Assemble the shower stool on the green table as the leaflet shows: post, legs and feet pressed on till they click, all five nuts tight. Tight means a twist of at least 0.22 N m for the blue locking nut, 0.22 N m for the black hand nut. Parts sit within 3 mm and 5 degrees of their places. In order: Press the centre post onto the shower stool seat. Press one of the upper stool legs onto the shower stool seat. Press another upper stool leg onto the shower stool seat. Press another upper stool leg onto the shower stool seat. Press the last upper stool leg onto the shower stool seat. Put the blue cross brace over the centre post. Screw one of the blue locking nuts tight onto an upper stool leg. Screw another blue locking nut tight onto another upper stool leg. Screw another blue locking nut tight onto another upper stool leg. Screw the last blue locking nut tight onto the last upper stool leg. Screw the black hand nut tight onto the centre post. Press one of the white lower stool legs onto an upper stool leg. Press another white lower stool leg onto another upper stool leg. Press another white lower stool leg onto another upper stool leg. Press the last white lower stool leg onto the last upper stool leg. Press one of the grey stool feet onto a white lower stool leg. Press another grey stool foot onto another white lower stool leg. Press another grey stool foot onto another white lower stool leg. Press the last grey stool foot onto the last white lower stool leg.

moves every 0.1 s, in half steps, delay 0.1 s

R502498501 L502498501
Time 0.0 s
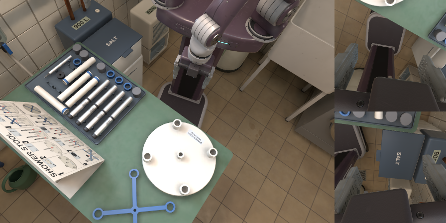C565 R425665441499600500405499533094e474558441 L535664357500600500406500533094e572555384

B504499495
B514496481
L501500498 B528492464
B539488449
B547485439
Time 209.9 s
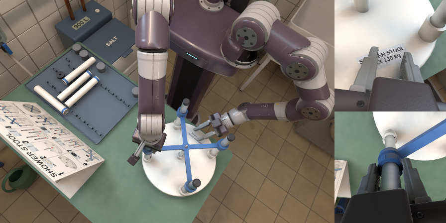C565 R502694303500600499591500459037e499591356 L555734330420553472467500595036e627642328

R501504503500614500500
R502504501500614500500
R502504501501614498500
R502504501501614498500
R502504501500612500500
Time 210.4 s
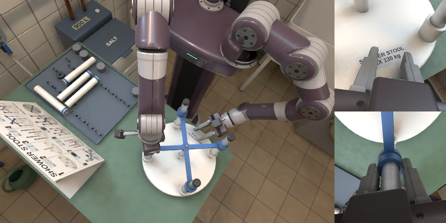C565 R502694304500600499512499401037e500591356 L555734330420553472467500595036e627642328

R502504501500614500500
R502504501501614498500
R500504500499614497500
R500504500498614499500
R500504500500614500500
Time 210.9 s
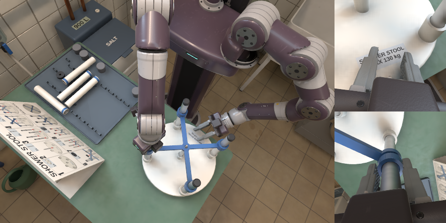C565 R502694304500600499427499431037e499591356 L555734330420553472467500595036e627642328

R500504500500614500500
R500504500498614499500
R500504500498614499500
R500504500501614498500
R500504500501614498500
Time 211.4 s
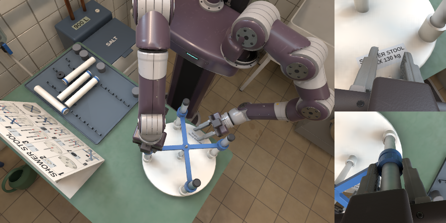C565 R502694304500600499404500528037e500591356 L555734330420553472467500595036e627642328

R500504500498612499500
R500504500498612499500
R500504500500614500500
R500504500501614498500
R500504500498614499500
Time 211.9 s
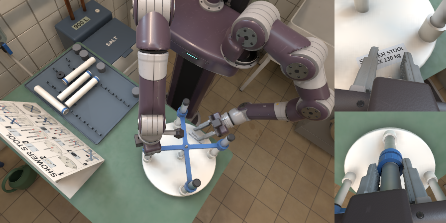C565 R502694304499600499484500599037e500591356 L555734330420553472467500595036e627642328

R500504500498614499500
R500504500498614499500
R500504500498614499500
R499504502500614500500
R499504502500606500500
